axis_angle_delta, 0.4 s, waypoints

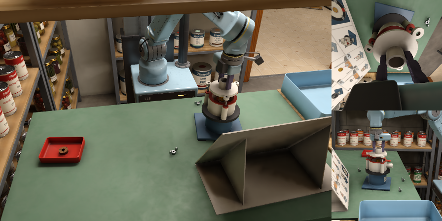R 615 175 198, 0 -1 -100, -97 -23 0, 36. Base. Camera 1390 -173 721, -78 14 -61, 17 98 1

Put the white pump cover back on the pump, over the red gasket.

position: 0.0 0.1 -2.0; gripper: 0.0
base: 0.0 0.0 0.0
